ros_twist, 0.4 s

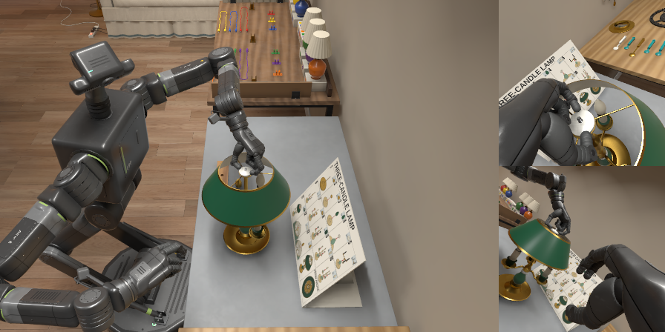R 332 -374 340, 35 54 -76, 41 64 65, 49, tips 15 15 124, 24 79 125, 6 78 125, -10 40 66, -22 39 60. L 456 -22 335, -11 -34 -93, -92 39 -4, 20, tips 17 -22 107, 17 -70 108, 6 -45 65, -10 -42 57, -21 -41 52. Base. Camera 612 -890 1197, -12 72 -69, 99 16 0

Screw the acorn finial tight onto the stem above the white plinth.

right_twist: {linear: {x: 0.000, y: 0.000, z: 0.000}, angular: {x: 0.00, y: 0.00, z: 0.00}}
right_gripper: {position: 0.049}
right_thumb: {thumb_x: 0.000, thumb_y: 0.000, thumb_z: 0.000}
right_index: {index_x: 0.000, index_y: 0.000, index_z: 0.000}
right_middle: {middle_x: 0.000, middle_y: 0.000, middle_z: 0.000}
right_ring: {ring_x: 0.000, ring_y: 0.000, ring_z: 0.000}
right_little: {little_x: 0.000, little_y: 0.000, little_z: 0.000}
left_twist: {linear: {x: 0.000, y: 0.000, z: 0.000}, angular: {x: 0.00, y: 0.00, z: 0.02}}
left_gripper: {position: 0.029}
left_thumb: {thumb_x: -0.003, thumb_y: 0.015, thumb_z: 0.000}
left_index: {index_x: -0.003, index_y: -0.018, index_z: 0.000}
left_middle: {middle_x: 0.000, middle_y: 0.000, middle_z: 0.006}
left_ring: {ring_x: 0.000, ring_y: 0.003, ring_z: 0.003}
left_little: {little_x: 0.000, little_y: 0.001, little_z: 0.005}
cmd_vel: {linear: {x: 0.000, y: 0.000}, angular: {z: 0.000}}
